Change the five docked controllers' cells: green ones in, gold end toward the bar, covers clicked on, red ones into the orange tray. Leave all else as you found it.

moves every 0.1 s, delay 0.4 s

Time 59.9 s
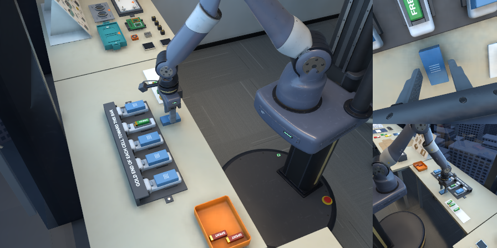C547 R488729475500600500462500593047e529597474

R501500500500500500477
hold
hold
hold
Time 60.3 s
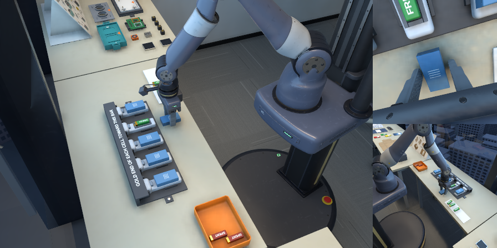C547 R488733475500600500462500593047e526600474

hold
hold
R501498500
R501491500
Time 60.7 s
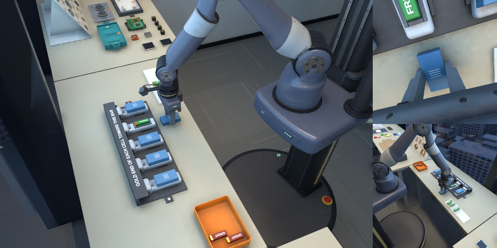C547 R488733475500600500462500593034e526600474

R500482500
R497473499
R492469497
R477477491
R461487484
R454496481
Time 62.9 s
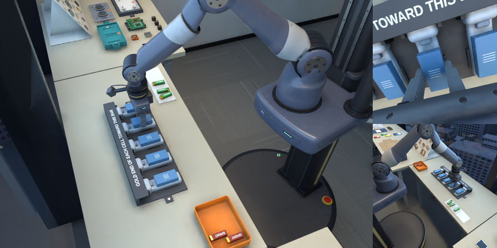C547 R464726465500600500463500593034e521606469

R501516500
hold
hold
R501510500
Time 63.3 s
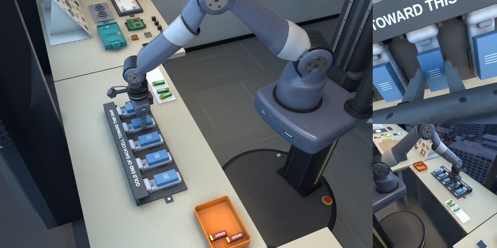C547 R464727465500600500463500593034e521607468

R501504500
R501503500
hold
R501502500
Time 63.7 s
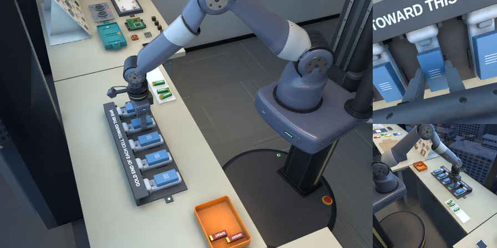C547 R464727465499600500463500593034e521607468

hold
R500500500
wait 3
R501500500500500500513
hold
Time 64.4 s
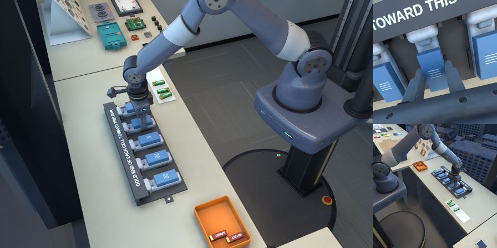C547 R463727465500600500463500593034e521607468

hold
hold
hold
R501494501
R501488500
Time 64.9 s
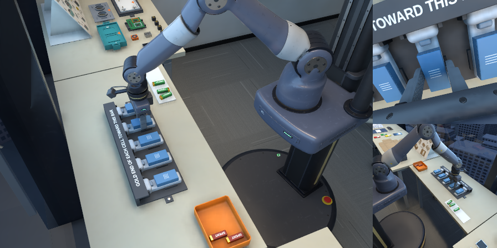C547 R463727465500600500463500593044e521607468

R505484491
R509484479
R514489466
R517497458
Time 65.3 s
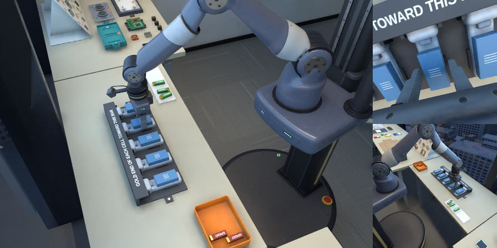C547 R463726465500600500463500593047e521607468

R515503464
R510507477
R505511489
R502515497
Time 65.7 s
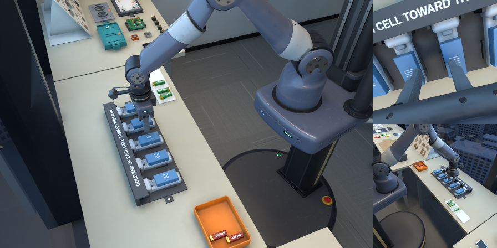C547 R467720457500600500463500593047e525602464

R501512500
R501506501
R501501500500500500500
hold
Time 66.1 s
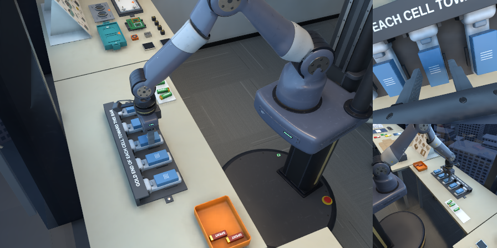C547 R472724445500600500463500593047e526602457

R500499500500500500477
R500499501
hold
hold
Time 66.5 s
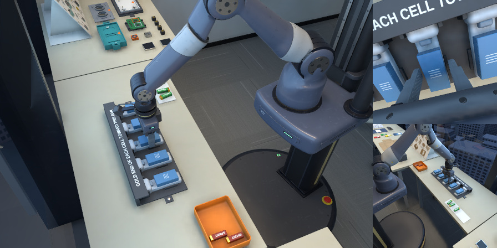C547 R472727445500600500463500593047e525604457

hold
hold
hold
hold
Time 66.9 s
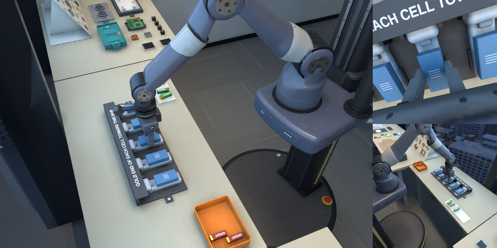C547 R472727445500600500463500593034e525604457

R501495500
R501489501
R502482501
R508478503
R523483509
R537491515
R547498519
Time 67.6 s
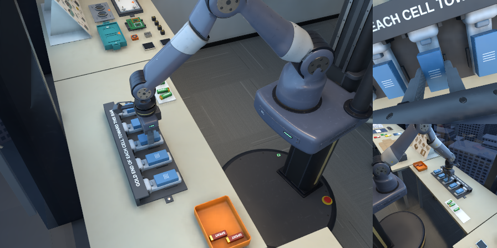C547 R472724446500600500463500593034e525603457

R548504519
R536515514
R520525508
R509528504
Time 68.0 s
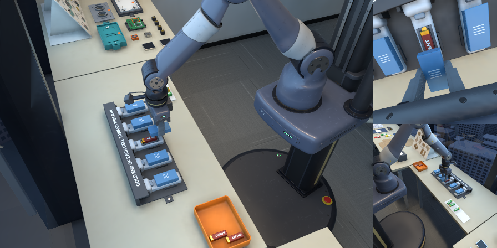C547 R483718450500600500463500593034e532595460

R503524501
R501516500
R500509500
hold
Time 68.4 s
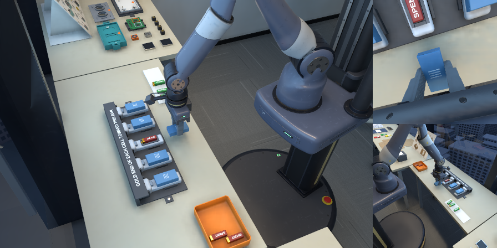C547 R495725455500600500463500593034e535592462

hold
hold
R500500500500500500511
hold
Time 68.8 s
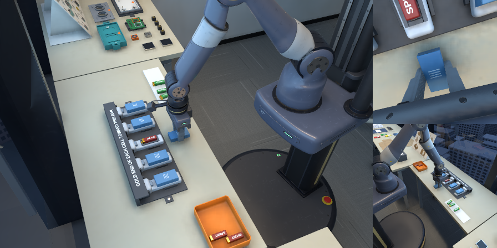C547 R496733455500600500463500593034e530597461

hold
hold
R501495501
R501488501
R499480500
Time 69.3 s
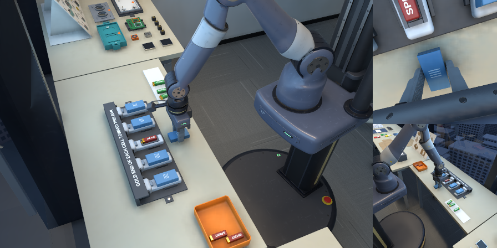C547 R496733455500600500463500593044e529598461

R495473498
R484474494500500500482
R469483488
R458493483
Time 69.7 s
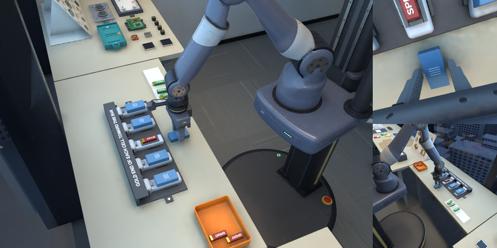C547 R496731455500600500463500593045e531596461

R453500481
R461505485
R475510491
R488511496
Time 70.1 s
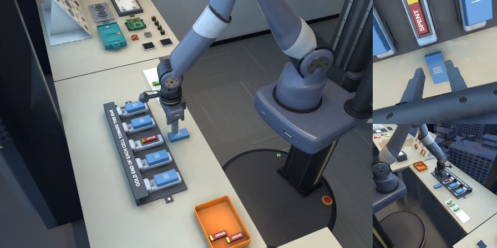C547 R489721453500600500463500593034e534592461

R497511498
R501508500
R501504501
R500501501
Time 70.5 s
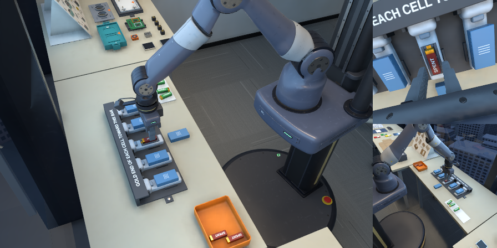C547 R472723446500600500463500593027e527601458

hold
R501500500500500500483
hold
hold
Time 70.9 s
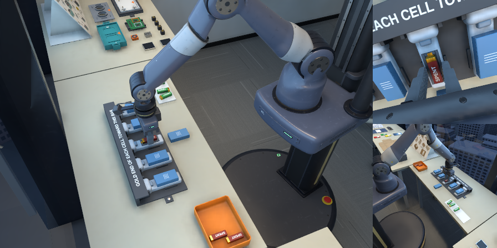C547 R471726446500600500463500593027e525604457

hold
hold
hold
R501490500
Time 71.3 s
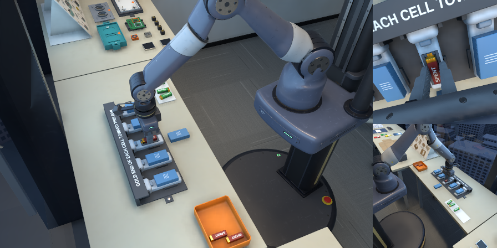C547 R471727445500600500463500593016e525604457

R504482496
R514480484
R526485470
R535491458
R540496452
R541499451
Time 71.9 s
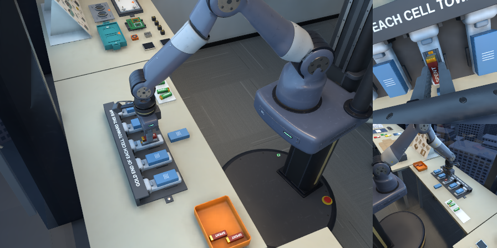C547 R472723445500600500463500593015e527602457

R542499450
R541499450
R542499450
R541500450
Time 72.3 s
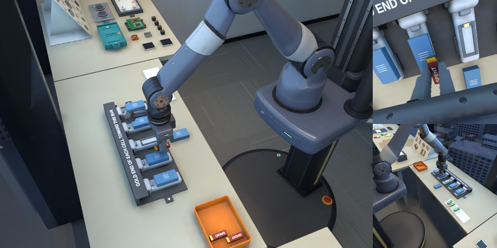C547 R486719428500600500463500593015e535595448

R541499450
R541499450
R541500451
R538501453
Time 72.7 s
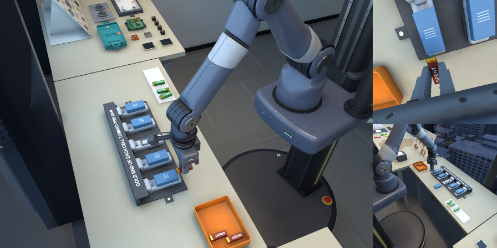C547 R504719406500600500463500593015e545593436

R535502458500500500500
R524505471
R514508484
R505506495499500500500
